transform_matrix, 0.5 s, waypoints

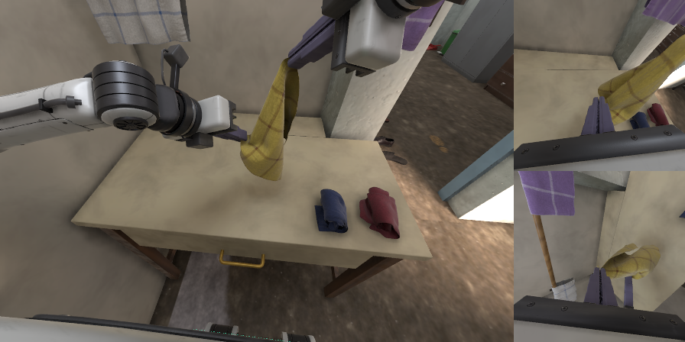R 513 -25 1166, 68 40 -62, -67 0 -74, 2. L 510 83 995, 62 -38 -68, -14 -91 38, 2. Base. Head 6 49. Camera 148 8 1286, 66 7 -75, 10 -100 0
right matrix: 0.297 -0.674 0.677 0.513 -0.917 -0.004 0.398 -0.025 -0.266 -0.739 -0.619 1.166; gripper: 0.002
left matrix: 0.769 -0.138 0.624 0.510 0.145 -0.913 -0.381 0.083 0.623 0.383 -0.682 0.995; gripper: 0.002
base: 0.000 0.000 0.000
head: 0.099 0.850

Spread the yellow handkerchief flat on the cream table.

right matrix: 0.296 -0.670 0.680 0.513 -0.917 0.001 0.400 -0.025 -0.269 -0.742 -0.614 1.168; gripper: 0.005
left matrix: 0.772 -0.134 0.622 0.510 0.141 -0.918 -0.372 0.085 0.620 0.374 -0.689 0.993; gripper: 0.001
